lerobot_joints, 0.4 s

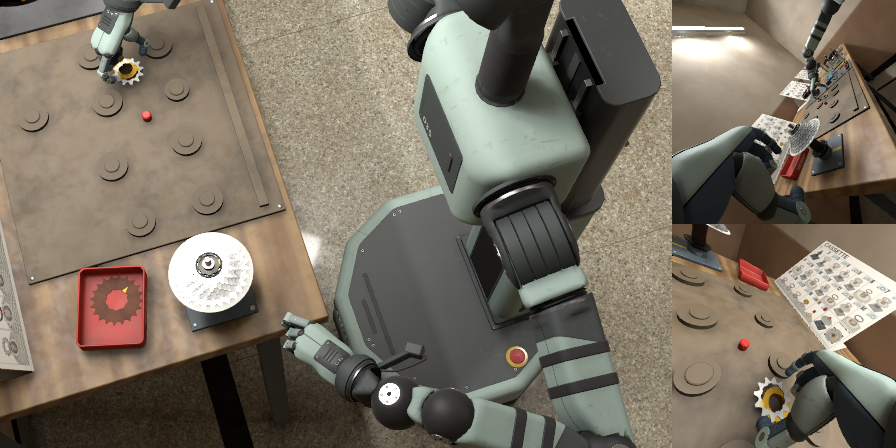R joints 108 65 59 76 41 -32 -93, 537 -378 887, -12 20 -97, 86 51 0, 40, tips 13 3 97, 13 75 98, 5 37 62, -8 33 55. L joints 165 101 28 133 42 -16 -97, 406 207 1000, 27 -39 -88, -50 73 -48, 31, tips 13 -9 91, 13 -69 91, 5 -37 62, -8 -34 56. Torso joints 695. Base. Camera 506 592 2453, -13 -35 -93, -95 31 1
{"right_j1.pos": 107.6, "right_j2.pos": 64.9, "right_j3.pos": 58.8, "right_j4.pos": 75.8, "right_j5.pos": 40.9, "right_j6.pos": -31.5, "right_j7.pos": -92.6, "right_grip.pos": 50, "right_thumb_x.pos": 13.0, "right_thumb_y.pos": 3.3, "right_thumb_z.pos": 97.2, "right_index_x.pos": 12.8, "right_index_y.pos": 75.4, "right_index_z.pos": 97.8, "right_middle_x.pos": 5.2, "right_middle_y.pos": 36.6, "right_middle_z.pos": 62.5, "right_ring_x.pos": -8.2, "right_ring_y.pos": 33.4, "right_ring_z.pos": 55.5, "left_j1.pos": 165.2, "left_j2.pos": 101.3, "left_j3.pos": 27.6, "left_j4.pos": 132.9, "left_j5.pos": 42.0, "left_j6.pos": -15.5, "left_j7.pos": -97.0, "left_grip.pos": 38, "left_thumb_x.pos": 12.5, "left_thumb_y.pos": -9.2, "left_thumb_z.pos": 90.9, "left_index_x.pos": 12.9, "left_index_y.pos": -68.8, "left_index_z.pos": 91.2, "left_middle_x.pos": 4.8, "left_middle_y.pos": -36.7, "left_middle_z.pos": 62.2, "left_ring_x.pos": -8.5, "left_ring_y.pos": -33.9, "left_ring_z.pos": 55.6, "t1.pos": 694.9, "forward.pos": 0.0, "left.pos": 0.0, "turn_left.pos": 0.0}

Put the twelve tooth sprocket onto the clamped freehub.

{"right_j1.pos": 105.5, "right_j2.pos": 65.1, "right_j3.pos": 58.7, "right_j4.pos": 76.6, "right_j5.pos": 38.4, "right_j6.pos": -29.0, "right_j7.pos": -91.2, "right_grip.pos": 50, "right_thumb_x.pos": 13.0, "right_thumb_y.pos": 3.3, "right_thumb_z.pos": 97.3, "right_index_x.pos": 12.9, "right_index_y.pos": 75.3, "right_index_z.pos": 97.9, "right_middle_x.pos": 5.2, "right_middle_y.pos": 36.7, "right_middle_z.pos": 62.9, "right_ring_x.pos": -8.2, "right_ring_y.pos": 33.7, "right_ring_z.pos": 56.2, "left_j1.pos": 165.2, "left_j2.pos": 101.3, "left_j3.pos": 27.6, "left_j4.pos": 132.9, "left_j5.pos": 42.0, "left_j6.pos": -15.5, "left_j7.pos": -97.0, "left_grip.pos": 38, "left_thumb_x.pos": 12.5, "left_thumb_y.pos": -9.1, "left_thumb_z.pos": 90.8, "left_index_x.pos": 12.7, "left_index_y.pos": -68.3, "left_index_z.pos": 90.6, "left_middle_x.pos": 4.8, "left_middle_y.pos": -36.7, "left_middle_z.pos": 62.3, "left_ring_x.pos": -8.5, "left_ring_y.pos": -33.3, "left_ring_z.pos": 56.0, "t1.pos": 694.9, "forward.pos": 0.1, "left.pos": 0.0, "turn_left.pos": 0.0}
